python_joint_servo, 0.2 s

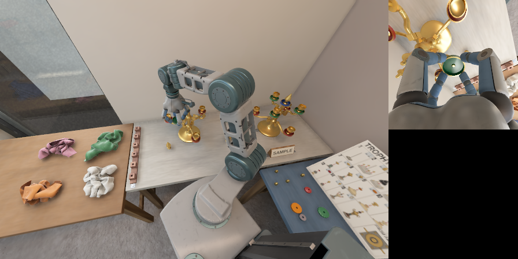R joints 77 -90 19 90 3 71 -68, 493 -80 1007, 0 -2 -100, 21 98 -2, 49, tips 0 -34 157, 34 0 157, 0 35 157, -34 0 157. Torso joints 582. Base. Head -33 51. Camera 4 122 1549, 53 -34 -77, -54 -84 0
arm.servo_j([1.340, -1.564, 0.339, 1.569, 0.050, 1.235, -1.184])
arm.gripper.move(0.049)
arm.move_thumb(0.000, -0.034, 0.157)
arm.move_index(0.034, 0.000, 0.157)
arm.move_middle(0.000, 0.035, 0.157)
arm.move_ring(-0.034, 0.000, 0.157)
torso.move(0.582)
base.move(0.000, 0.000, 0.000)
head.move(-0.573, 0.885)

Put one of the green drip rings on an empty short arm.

arm.servo_j([1.345, -1.569, 0.350, 1.588, 0.045, 1.202, -1.180])
arm.gripper.move(0.035)
arm.move_thumb(0.000, -0.022, 0.153)
arm.move_index(0.017, 0.000, 0.151)
arm.move_middle(0.000, 0.016, 0.150)
arm.move_ring(-0.016, 0.000, 0.151)
head.move(-0.572, 0.885)
